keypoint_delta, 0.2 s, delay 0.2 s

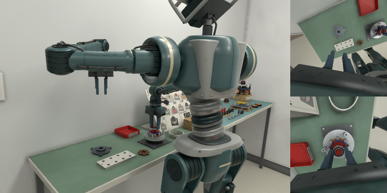R 65 407 1145, 1 100 -1, 78 -1 -62, 35. L -200 179 966, 0 100 0, 99 0 17, 25. Base. Camera 503, 0 20 98, 100 -2 0

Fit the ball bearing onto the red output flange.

R500512500528499478473500522 L500500500
